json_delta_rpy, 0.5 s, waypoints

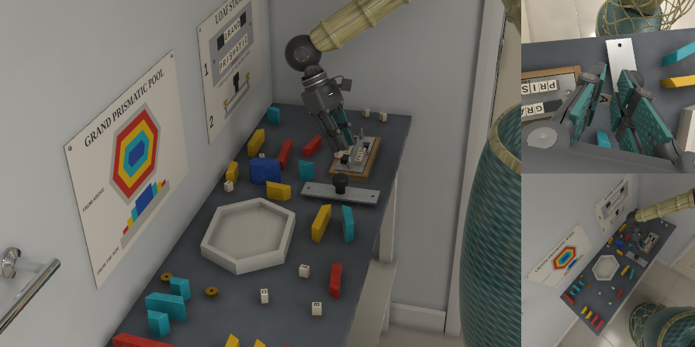R 624 -143 976, -50 -1 -87, -2 100 1, 17. Base. Camera -259 1017 1791, 60 -60 -52, -73 -68 -5

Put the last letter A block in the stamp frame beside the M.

{"arm": {"position": {"x": 29.6, "y": -114.1, "z": -15.7}, "rotation": {"roll": -0.1, "pitch": 0.2, "yaw": -53.8}, "grip": 0.12}}
